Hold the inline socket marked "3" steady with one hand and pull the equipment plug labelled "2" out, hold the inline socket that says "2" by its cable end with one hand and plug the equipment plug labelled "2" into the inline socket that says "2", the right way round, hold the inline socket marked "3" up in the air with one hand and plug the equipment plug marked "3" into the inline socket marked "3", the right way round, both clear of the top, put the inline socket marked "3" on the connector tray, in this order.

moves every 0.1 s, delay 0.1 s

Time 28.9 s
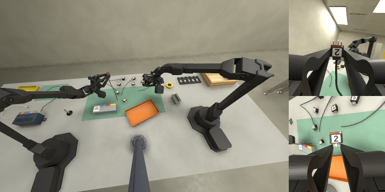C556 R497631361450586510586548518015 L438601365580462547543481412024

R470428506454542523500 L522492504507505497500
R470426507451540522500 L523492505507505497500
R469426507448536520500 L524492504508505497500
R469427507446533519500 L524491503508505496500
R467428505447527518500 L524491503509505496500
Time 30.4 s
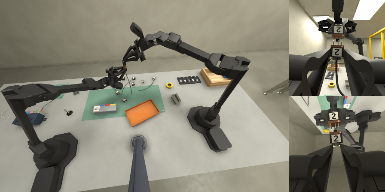C556 R467580363413545480522499403015 L464591369581446522525498403024

hold
L499478497
hold
hold
L499488498501499495500
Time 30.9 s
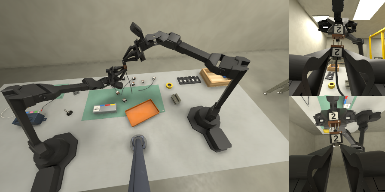C556 R467580363413545480522499403015 L465590369581446522525498403024

L499495499499498494500
L499487496500498493500
L498480495501499494500
L499477493502500496500
L499477493503500497500
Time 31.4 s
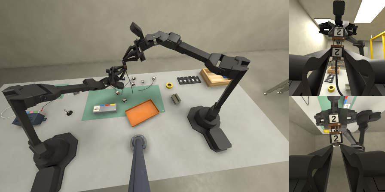C556 R467580363413545480522499403015 L465589369578443524527495404024

L498476493
L497475493504500498500
L496473493
L496472493
hold
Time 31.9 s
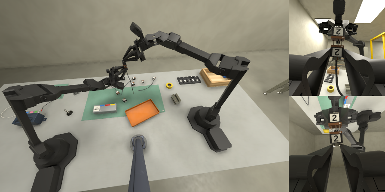C556 R467580363413545480522499403015 L465589369578443525526495404024

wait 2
R500490500 L493473493
R501491500500499502500 L491472493505500496500
R502491501 L490472493
L490472493506500496500
R502491502 L490472493
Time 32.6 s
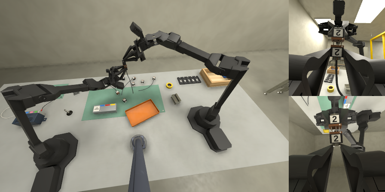C556 R468580363413545479523499403015 L465588369578443524526495404024

R502491502
L491473494505500497500
hold
hold
hold
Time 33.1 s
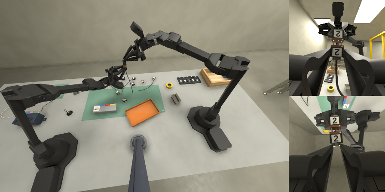C556 R468580363413545479523499403015 L464588369579443524526495404024

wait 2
L496488496503500498500
L498500499501499499500
L501495497
L503487495501498498500
L504485494
L502485494500499498500
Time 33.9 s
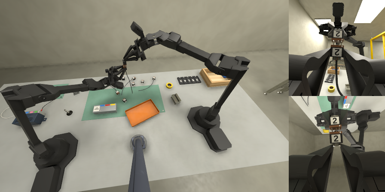C556 R468580364413545479523499403015 L464589369578443525527495404024

hold
hold
L497481495
hold
hold
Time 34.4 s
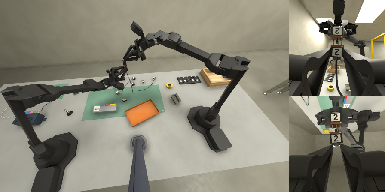C556 R468580364413545479523499403015 L465590369578444527528493404024

hold
hold
L496478496504500497500
L495476498
L495475498505500497500
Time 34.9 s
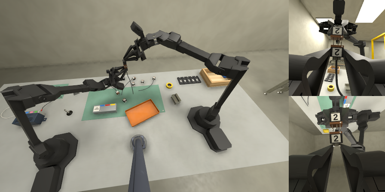C556 R468580364413545479523499403015 L465590369578444527528493404024

L495474498
hold
L496473497
L496472497
L496471497
hold
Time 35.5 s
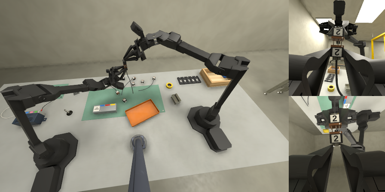C556 R468580364413545479523499403015 L465589369578444526528493404024

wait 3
L498483497504500497500
L499492498503500497500
L498487496504500496500
L497480495504500496500
L498478495504500497500
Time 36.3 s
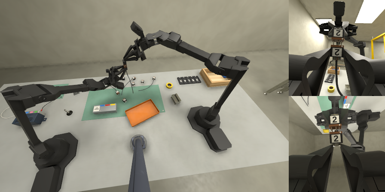C556 R468580364413545479523499403015 L465588369578443526528494404024

L499478495
L499477495
L499475495
L498474495
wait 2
L497485498504500498500
